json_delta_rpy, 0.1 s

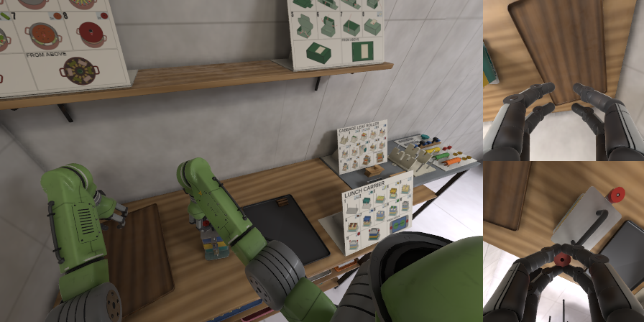R 496 -21 1088, 0 0 -100, 52 -86 0, 0, tips 19 -9 146, 18 4 146, -18 5 146, -18 -8 146. L 593 291 1110, 17 3 -99, 16 99 6, 27, tips 18 21 147, 18 -21 147, -18 -22 147, -18 22 147. Base. Camera 116 -26 1688, 72 -25 -65, -32 -95 0

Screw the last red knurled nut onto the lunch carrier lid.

{"right": {"position": {"x": -10.7, "y": -5.3, "z": -4.5}, "rotation": {"roll": 0.0, "pitch": 0.0, "yaw": -0.3}}}
